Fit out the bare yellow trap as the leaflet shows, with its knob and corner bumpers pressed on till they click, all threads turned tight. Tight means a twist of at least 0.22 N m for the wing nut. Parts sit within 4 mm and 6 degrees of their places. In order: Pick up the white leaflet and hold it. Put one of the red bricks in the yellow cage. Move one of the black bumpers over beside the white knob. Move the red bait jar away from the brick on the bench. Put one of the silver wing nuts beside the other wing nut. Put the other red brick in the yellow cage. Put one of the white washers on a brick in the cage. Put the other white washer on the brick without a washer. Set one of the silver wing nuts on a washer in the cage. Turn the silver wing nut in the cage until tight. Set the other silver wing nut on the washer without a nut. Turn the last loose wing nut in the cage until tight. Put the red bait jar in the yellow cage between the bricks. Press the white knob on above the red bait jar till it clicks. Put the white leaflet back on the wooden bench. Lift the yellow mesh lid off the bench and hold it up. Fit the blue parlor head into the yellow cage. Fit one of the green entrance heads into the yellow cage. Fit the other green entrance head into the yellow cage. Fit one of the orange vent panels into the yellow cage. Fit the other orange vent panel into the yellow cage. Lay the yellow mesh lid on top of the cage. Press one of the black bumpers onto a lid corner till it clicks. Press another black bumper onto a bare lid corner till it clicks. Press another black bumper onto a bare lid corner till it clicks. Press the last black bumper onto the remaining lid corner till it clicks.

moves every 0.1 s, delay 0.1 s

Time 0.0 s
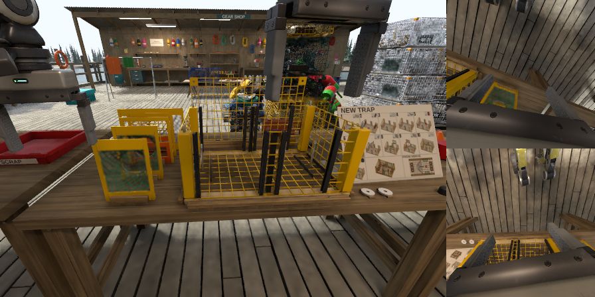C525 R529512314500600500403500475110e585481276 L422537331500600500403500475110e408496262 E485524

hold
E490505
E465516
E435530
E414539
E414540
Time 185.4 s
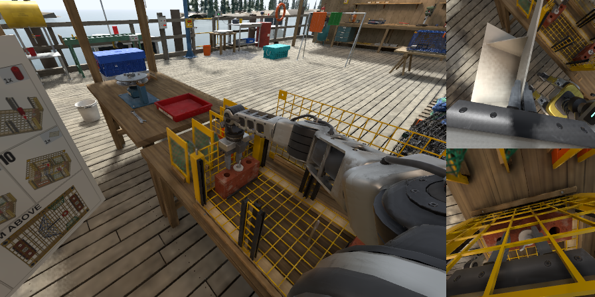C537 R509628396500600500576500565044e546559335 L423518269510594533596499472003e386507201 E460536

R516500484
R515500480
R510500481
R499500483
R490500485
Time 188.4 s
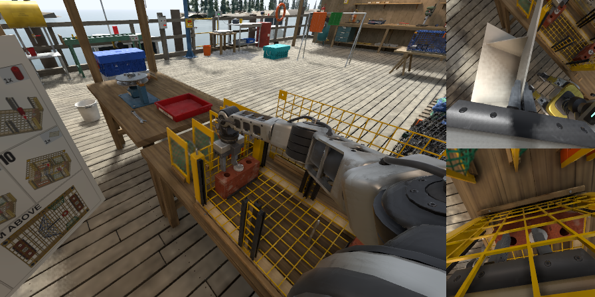C537 R506628394500600500576500565044e545559335 L423518269510594533596500472003e386507201 E460536

R515499505
R518500493
R520500483
R515500485
hold
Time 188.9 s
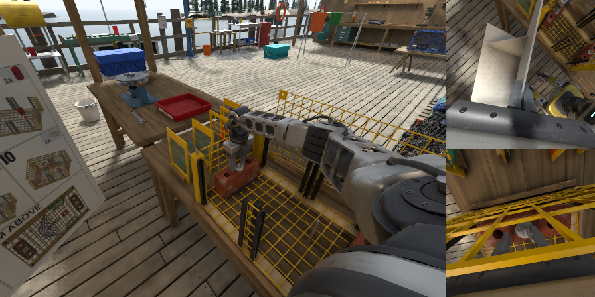C537 R514628391501600501576499565044e554559334 L423518269510594533596499472003e386507201 E460536

hold
hold
hold
R500500499
R501500498
R502500496
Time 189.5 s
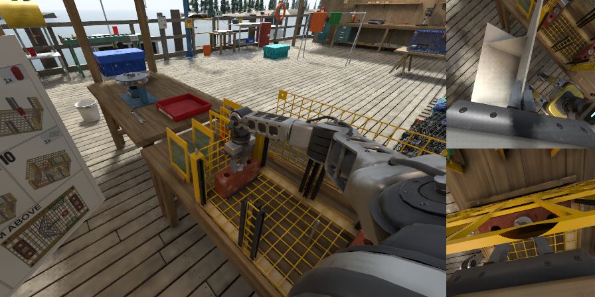C537 R514628390500600500576499565044e557559333 L423518269510594533596500472003e386507201 E460536

R502500495
R501500496
R500500496
R499500496
R499500495
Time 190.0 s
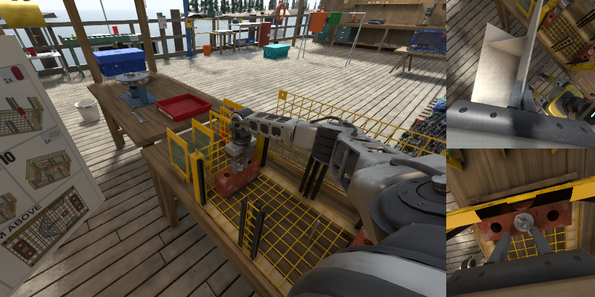C537 R515628388500600500576499565044e559559333 L423518269510594533596499472003e386507201 E460536

R498500495
R497500495
R496500495
R495500495
R494500494
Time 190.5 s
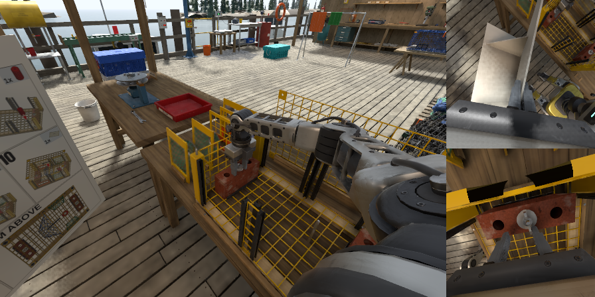C537 R514628386501600501576499565045e560559332 L423518269510594533596500472003e386507201 E460536

R501500500
R501500500
hold
hold
hold
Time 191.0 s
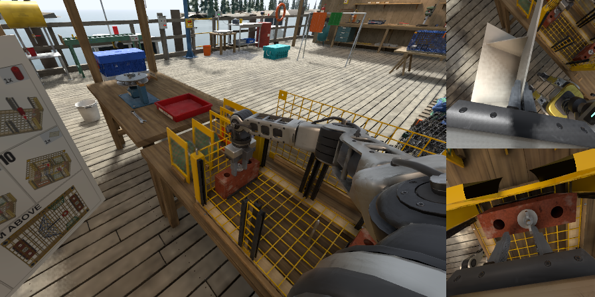C537 R515628386501600500576499565044e561559333 L423518269510594533596499472003e386508201 E460536

hold
R499500499
R498500498
R496500497
R495500496
R493500495
R492500495
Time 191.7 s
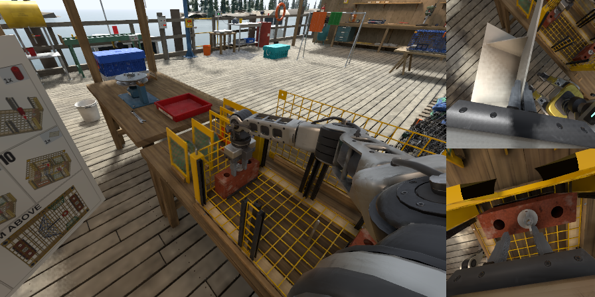C537 R514628386501600501576499565045e560559332 L423518269510594533596500472003e386507201 E460536

R490500494
R489500493
R488499492
R486499492
R485499491
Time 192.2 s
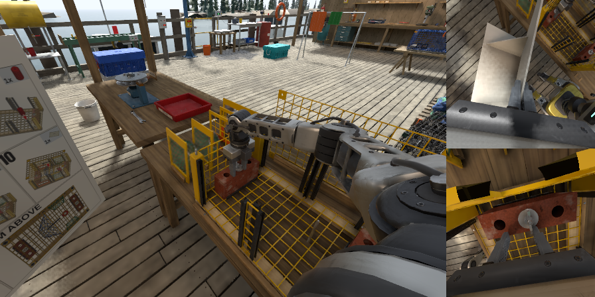C537 R513628386502600502577497564046e560559332 L423517269510594532596500472003e386507201 E460536

R483499490
R482499489
R500499500500500500500
hold
hold
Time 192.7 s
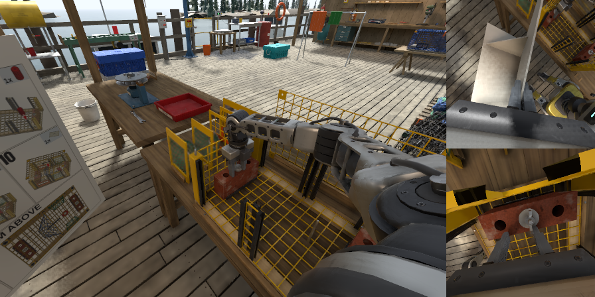C537 R513628386503600502578496563044e560559333 L423518269510594533596500472003e386507201 E460536

hold
R500500499 L501499501
hold
R501496500
R502484500
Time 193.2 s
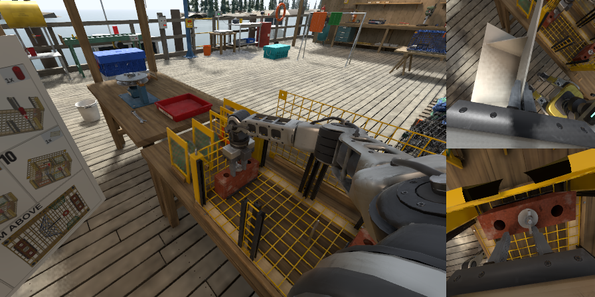C537 R514628386503600502577497563044e560559333 L424518269510594533596499472003e386507202 E460536

R504471501500501500500
R511459503500502500500 L500499499
R519450504500504500500
R525446504500506500500 L500499499
R527445503500506500500
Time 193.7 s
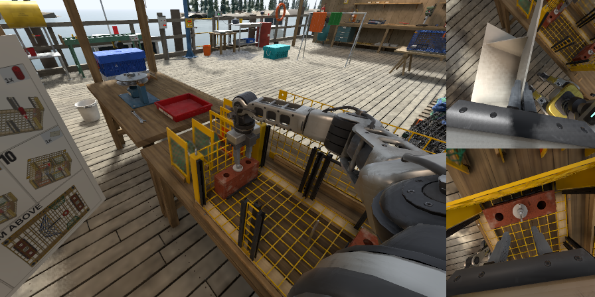C537 R520608387503600502580497560044e568550332 L424518269510594533596499472003e386507201 E460536

R526449503500506500500
R523455503499506500500
R517467503499504499500
R512478502500502499500
R506490501500501500500
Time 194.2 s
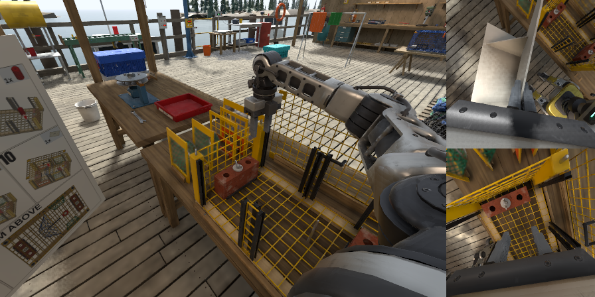C537 R531585388503600501585497552044e573543332 L423518269510594533596500472003e386507201 E460536

hold
hold
hold
hold
hold
B495500500
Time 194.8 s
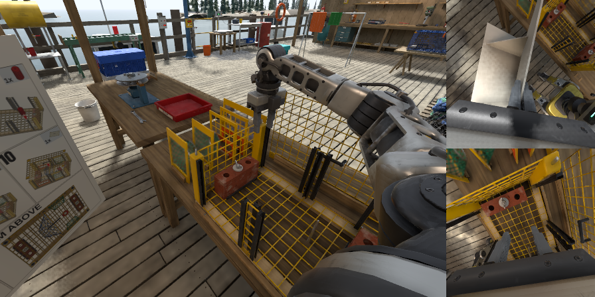C537 R532583389503600501586497552044e573542331 L423518269510594533596500472003e386507201 E460536

B485500500
B472500499
L502498497 B459500499
B449500500
B442500500
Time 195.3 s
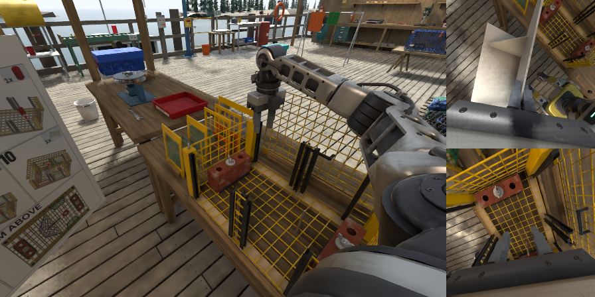C537 R532583389503600501586497552044e571542333 L423518269510594532596499472003e385507203 E460536

B438500500
B437500500
B440500500
B445500500
B454500500
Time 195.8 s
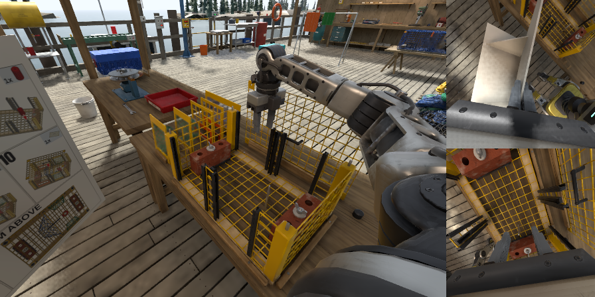C536 R532583389503600502586497552044e571543334 L423517269510594533596500472003e384508204 E460536

B465500500
B477500500
B490500500
hold
hold
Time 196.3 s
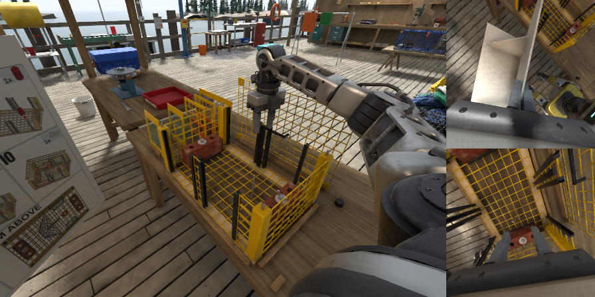C536 R532583389503600502586497552044e573543332 L423517269510594533596500472003e386508202 E460536

hold
hold
hold
hold
hold
Re501496500
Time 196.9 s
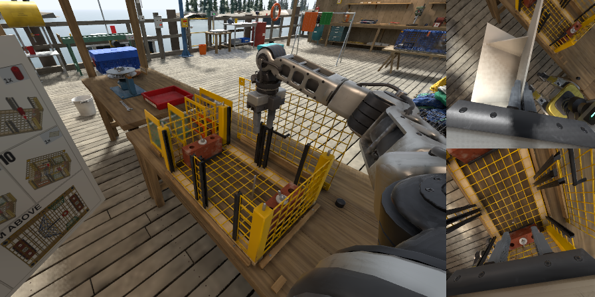C537 R532583389503600501586497552044e573542331 L423518269510594533596499472003e386507201 E460536

Re503489500
Re503487500
Re503490499
Re502489500
Re502489500
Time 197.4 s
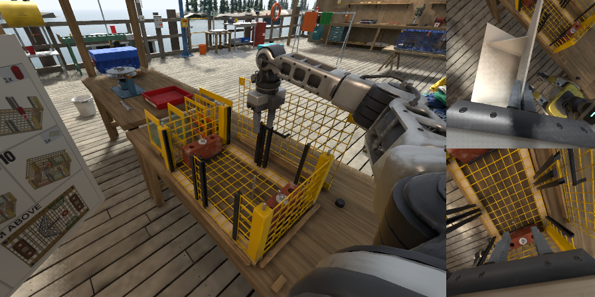C537 R532583389503600501586497552044e574537331 L423518269510594533596500472003e386507201 E460536

Re501488499 Le501499500
Re501489499
Re500490499
Re500489499
Re500489499
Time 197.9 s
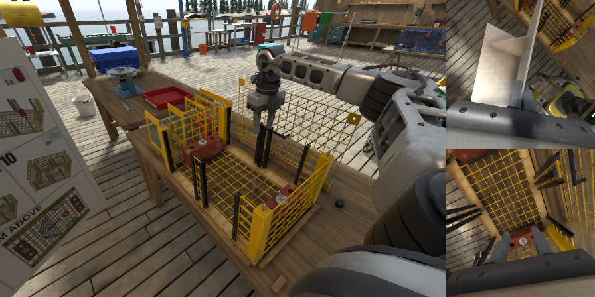C537 R532584389503600501586497552044e575532331 L423518269510594533596500472003e386508201 E460536

Re499487499
Re499487499
Re499488499
Re498489500
Re498488499
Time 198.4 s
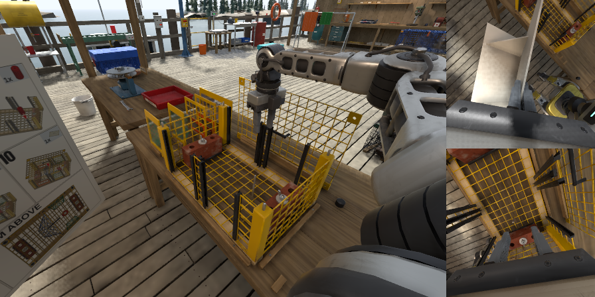C537 R532583389503600501586497552044e575525331 L423517269510594533596500472003e386507201 E460536

hold
hold
hold
R513501498501505500500
R527501496503510499500
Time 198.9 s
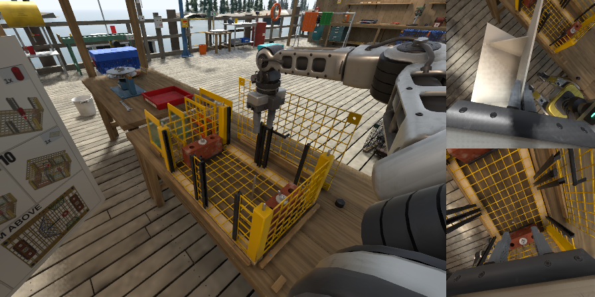C537 R533583389503600502586497551044e576523330 L423518269510594533596499472003e387507201 E460536

R543501493504516499500
R553501491505520499500
R560501490506523499500
R562501489507524498500
R563502487506524498500
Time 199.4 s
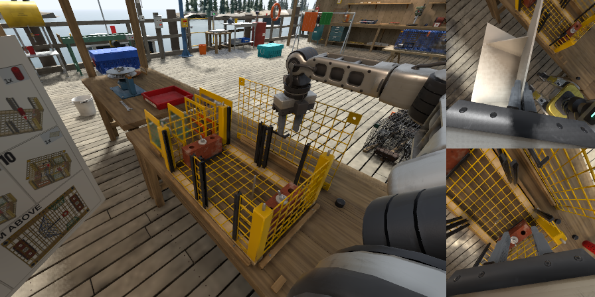C537 R559583384506599509598492518044e595535316 L423518269510594533596499472003e386507201 E460536

R563502486506523498500
R563502484506523497500
R563502481506523497500e516527468
R562503479506523497500e513526468
R561505479506523497507e510522469
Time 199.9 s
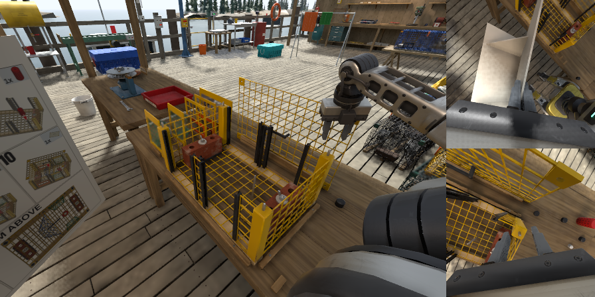C537 R593584376516597516596489473044e605550298 L423518269510594533596499472003e386507201 E460536

R559511478506522497500e509518468
R557517476506521497512e507517468
R555523475506521497500e505517469
R552528474505520497510e503516470
R551530473505520497500e501515472
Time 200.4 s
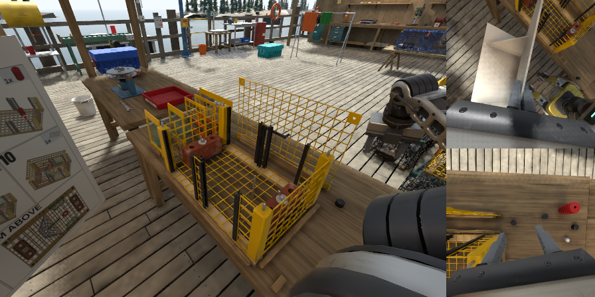C537 R621591364526595519579490439061e608558284 L423518269510594533596499472003e386507201 E460536

R551530473506520496504e499514475
R550530471506519496500e498514477
R548530470505519497500e500506480
R547530469505519496500e504494480
R546529467505519496500e506487482
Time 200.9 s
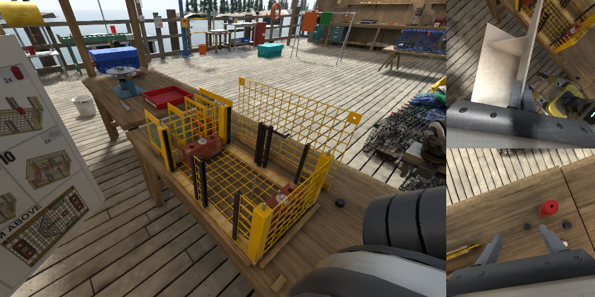C537 R649608349538591516551494414075e608565271 L423517269510594533596499472003e386507201 E460536

R543527468505518496500e506485486
R539524472505516496500e504490493
R530518478504512497500
R520513485502508498500
R509507492501504499500
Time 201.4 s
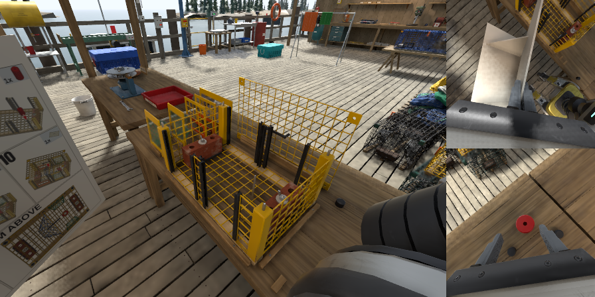C537 R671621333548587510522499402075e611560265 L423518269510594533596499472003e386507201 E460536

hold
hold
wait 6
R500500501
hold
hold
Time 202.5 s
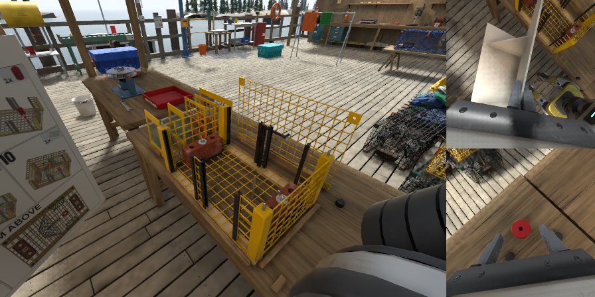C537 R673623332549586509518500402075e610561265 L423518269510594533596500472003e386507201 E460536

hold
R502510501
R504520502
R505527503
R505530503
R506528502
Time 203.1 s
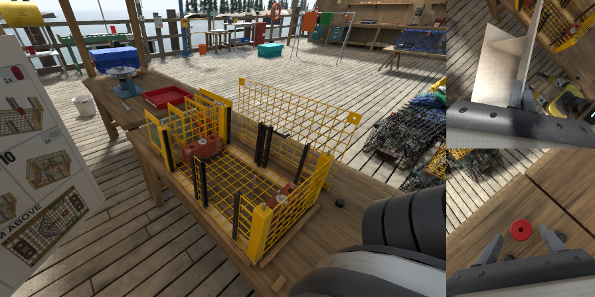C537 R674631332549587509518500402075e609563269 L423518269510594533596499472003e386507201 E460536

R506522502
R505518501
R505515501
R503509500
hold
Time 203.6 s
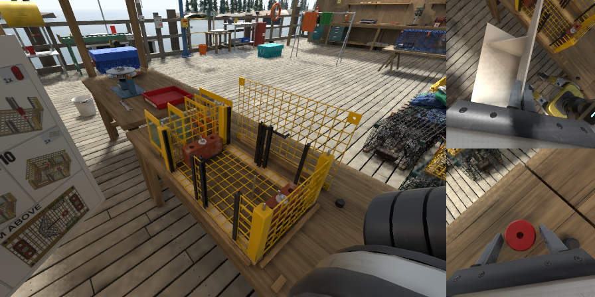C537 R677643333549587509518500402075e605569278 L423518269510594533596499472003e386507201 E460536

hold
R500500499500500500496
R500500500
R500500500500500500496
R500499500500500500496
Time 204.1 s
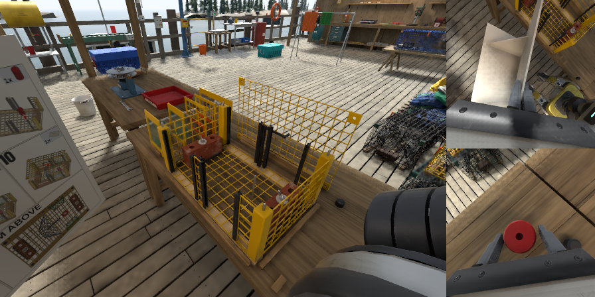C537 R677643333549586509519500402069e605569278 L423518269510594533596499472003e386507201 E460536

R500500500500500500496
R500500500500500500496
R500500500500500500496
R500500500500500500496
R500500500500500500496
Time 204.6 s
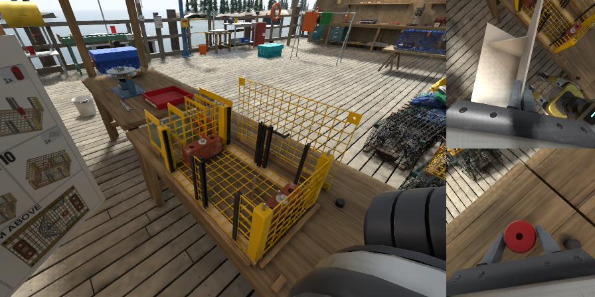C537 R677643333549586509519500402059e605568278 L423518269510594533596499472003e386507201 E460536

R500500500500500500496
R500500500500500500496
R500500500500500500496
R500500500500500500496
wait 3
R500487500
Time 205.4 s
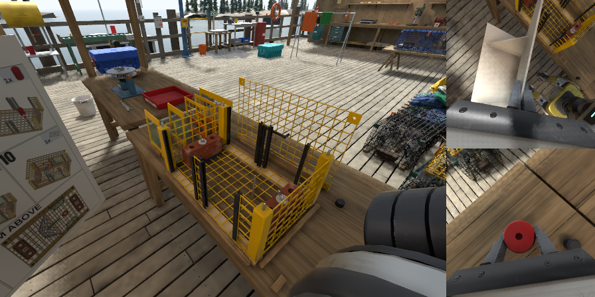C537 R677643333549586509519500402053e605568278 L423518269510594533596500472003e386507201 E460536

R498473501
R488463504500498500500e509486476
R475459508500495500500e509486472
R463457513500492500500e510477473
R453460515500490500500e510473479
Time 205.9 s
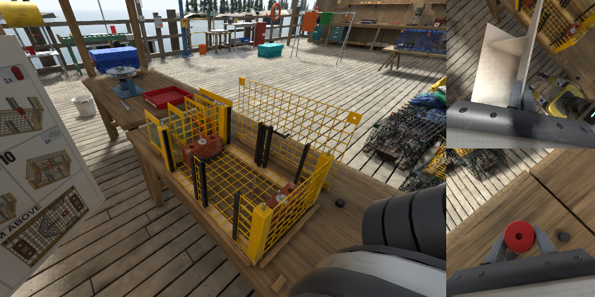C537 R670626336549586512524500403054e609563269 L423517269510594533596500472003e386507201 E460536

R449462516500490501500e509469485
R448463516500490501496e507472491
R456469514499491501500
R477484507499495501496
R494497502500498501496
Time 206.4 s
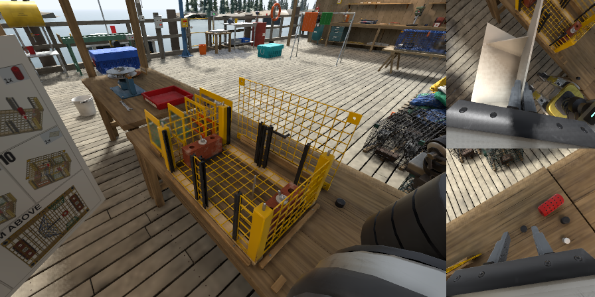C537 R645607343546586520540500408044e614549261 L423518269510594533596499472003e387507201 E460536

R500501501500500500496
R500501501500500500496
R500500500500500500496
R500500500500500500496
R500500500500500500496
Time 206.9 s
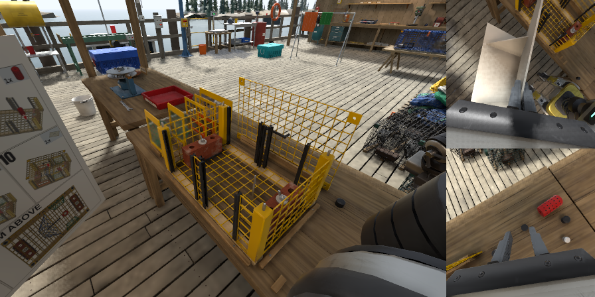C537 R645607343546587520540500408033e614548262 L423518269510594533596499472003e386507201 E460536

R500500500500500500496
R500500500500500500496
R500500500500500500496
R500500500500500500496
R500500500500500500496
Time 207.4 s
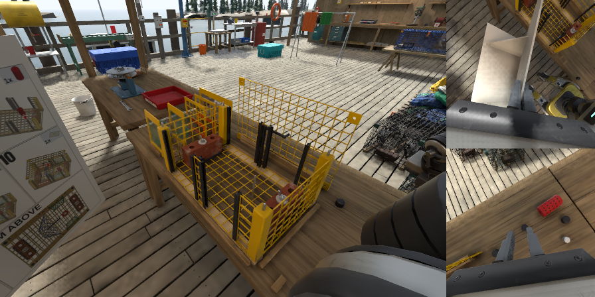C537 R645607343546587520540500408024e614548262 L423518269510594533596499472003e386507201 E460536

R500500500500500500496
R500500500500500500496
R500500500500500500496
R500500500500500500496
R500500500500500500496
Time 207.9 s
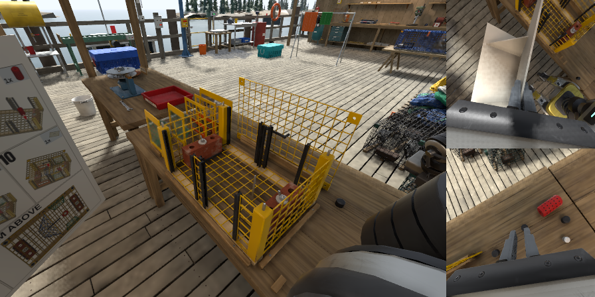C537 R645607343546587520540500408013e614548262 L423518269510594533596499472003e386507201 E460536

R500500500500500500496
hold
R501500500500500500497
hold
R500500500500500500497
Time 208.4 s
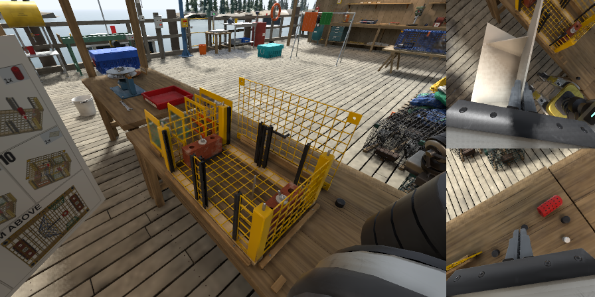C537 R645607343546587520540499408002e614548262 L423518269510594533596499472003e386507201 E460536

B495500500
B483500501
B468500501
B455500502
B447500502
